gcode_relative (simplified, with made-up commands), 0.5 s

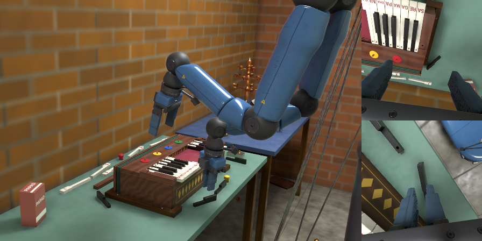R 408 4 69, 9 -5 -99, -89 44 -11, 18. L 534 136 301, 27 -5 -96, 1 100 -5, 94. Base. Camera -103 1233 677, 44 -86 -27, -88 -47 4

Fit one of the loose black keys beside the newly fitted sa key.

T1 G91 G1 X-0.1 Y0.4 Z-31.3
